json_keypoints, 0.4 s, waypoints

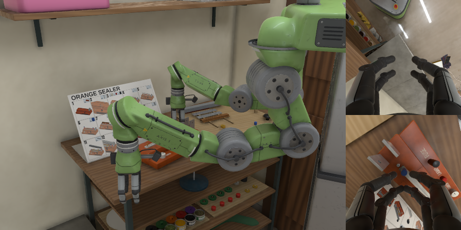R 532 -239 98, 0 0 -100, -48 87 0, 26, tips 18 -21 146, 18 21 147, -18 6 146, -18 -5 146. L 423 360 144, 0 0 -100, -43 90 0, 35, tips 18 25 147, 18 -25 147, -18 -25 147, -18 25 147. Base. Camera -12 1027 716, 38 -84 -38, -91 -41 -1
{"right": {"points": [531.4, -238.8, 217.6, 542.8, -258.8, 97.6, 520.7, -218.9, 97.5], "thumb": [18.3, -20.9, 146.3], "index": [18.4, 20.7, 146.8], "middle": [-18.4, 6.0, 145.5], "ring": [-18.4, -5.4, 145.6]}, "left": {"points": [423.1, 359.4, 264.0, 411.2, 384.4, 144.1, 434.6, 335.0, 143.9], "thumb": [18.4, 25.4, 146.6], "index": [18.4, -25.2, 146.8], "middle": [-18.4, -25.2, 146.8], "ring": [-18.4, 25.3, 146.8]}, "base": [0.0, 0.0, 0.000]}

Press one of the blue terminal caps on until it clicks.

{"right": {"points": [531.8, -237.5, 220.7, 541.1, -254.0, 100.7, 522.7, -220.8, 100.7], "thumb": [18.3, -16.9, 146.3], "index": [18.4, 16.0, 146.8], "middle": [-18.4, 4.5, 146.5], "ring": [-18.4, -4.4, 146.6]}, "left": {"points": [422.9, 359.4, 264.1, 411.0, 384.6, 144.1, 434.5, 334.8, 144.0], "thumb": [18.4, 26.0, 146.7], "index": [18.4, -25.6, 146.9], "middle": [-18.4, -25.6, 146.9], "ring": [-18.4, 25.6, 146.9]}, "base": [-0.1, -0.2, 0.000]}
